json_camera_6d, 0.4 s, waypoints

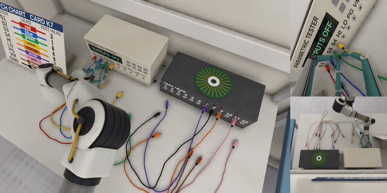R -215 -150 831, 41 -46 79, -23 78 58, 12, tips 0 -6 195, 14 8 199, -13 6 199. Base. Camera 724, 0 -45 -89
{"arm": {"position": [-0.215, -0.150, 0.831], "rotation": [0.880, 0.422, -0.218, -0.234, 0.784, 0.575], "gripper": 0.012, "thumb": [0.000, -0.006, 0.195], "index": [0.014, 0.008, 0.199], "middle": [-0.013, 0.006, 0.199]}, "base": [0.000, 0.000, 0.000]}

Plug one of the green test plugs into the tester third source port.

{"arm": {"position": [-0.216, -0.148, 0.833], "rotation": [0.880, 0.422, -0.219, -0.233, 0.784, 0.576], "gripper": 0.008, "thumb": [0.000, -0.016, 0.199], "index": [0.007, 0.004, 0.199], "middle": [-0.007, 0.004, 0.200]}, "base": [0.000, 0.000, 0.000]}
